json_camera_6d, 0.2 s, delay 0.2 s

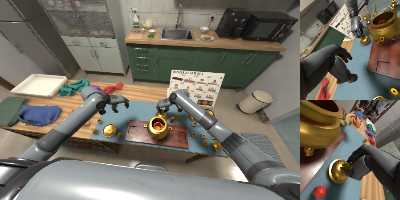R 96 86 782, 1 60 80, -99 -11 9, 15, tips 16 29 123, 25 61 125, 6 59 124, -13 40 63. L -186 55 658, -1 60 80, -79 49 -38, 52, tips 17 -12 123, 27 -81 125, 6 -81 125, -13 -40 66. Base. Camera 772, 0 -60 -80
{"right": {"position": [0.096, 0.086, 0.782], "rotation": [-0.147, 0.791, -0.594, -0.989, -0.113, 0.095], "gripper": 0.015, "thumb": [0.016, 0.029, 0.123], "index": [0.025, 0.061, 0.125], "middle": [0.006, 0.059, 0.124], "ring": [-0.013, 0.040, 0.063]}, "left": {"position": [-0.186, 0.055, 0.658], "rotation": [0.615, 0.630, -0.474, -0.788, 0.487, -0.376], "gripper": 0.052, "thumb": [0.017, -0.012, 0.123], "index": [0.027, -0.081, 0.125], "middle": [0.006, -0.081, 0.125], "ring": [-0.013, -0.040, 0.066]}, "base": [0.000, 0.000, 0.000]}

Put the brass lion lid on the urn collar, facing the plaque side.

{"right": {"position": [0.095, 0.078, 0.771], "rotation": [-0.147, 0.791, -0.593, -0.989, -0.114, 0.094], "gripper": 0.000, "thumb": [0.019, 0.048, 0.117], "index": [0.024, 0.049, 0.121], "middle": [0.006, 0.052, 0.120], "ring": [-0.013, 0.040, 0.059]}, "left": {"position": [-0.186, 0.056, 0.658], "rotation": [0.615, 0.631, -0.473, -0.788, 0.488, -0.375], "gripper": 0.052, "thumb": [0.017, -0.012, 0.123], "index": [0.027, -0.081, 0.125], "middle": [0.006, -0.081, 0.125], "ring": [-0.013, -0.040, 0.066]}, "base": [0.000, 0.000, 0.000]}
